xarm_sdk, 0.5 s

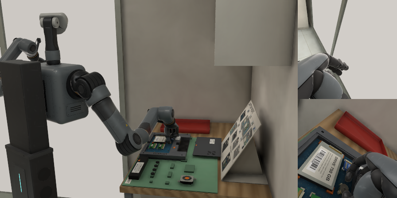R 581 -254 28, 0 -1 -100, 95 32 0, 8, tips 17 29 108, 25 64 109, 6 44 74, -13 40 66. L 310 477 411, 75 -20 -63, 12 -90 43, 96, tips 17 13 122, 29 -106 123, 6 -107 125, -18 -107 121. Base. Camera -747 -1243 666, 74 63 -23, 65 -76 -3
right.set_servo_cartesian([580.7, -253.6, 27.6, -179.9, 0.7, 108.9])
right.set_gripper_position(74)
right.move_thumb(17.4, 28.7, 107.8)
right.move_index(25.5, 63.6, 109.0)
right.move_middle(5.6, 43.5, 74.0)
right.move_ring(-13.1, 40.5, 66.2)
left.set_servo_cartesian([310.3, 476.6, 411.5, 145.9, -40.6, 31.5])
left.set_gripper_position(850)
left.move_thumb(16.8, 12.6, 122.0)
left.move_index(29.1, -106.0, 123.5)
left.move_middle(5.6, -106.9, 124.6)
left.move_ring(-18.0, -107.0, 121.0)
base.move(0.0, 0.0, 0.0)

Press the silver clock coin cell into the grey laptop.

right.set_servo_cartesian([564.1, -264.3, 28.3, -167.7, -0.1, 109.0])
right.set_gripper_position(75)
right.move_thumb(17.5, 28.1, 107.8)
right.move_index(25.2, 63.6, 108.9)
right.move_middle(5.6, 43.7, 73.7)
right.move_ring(-13.3, 40.4, 65.8)
left.set_servo_cartesian([310.0, 476.6, 411.5, 145.9, -40.6, 31.5])
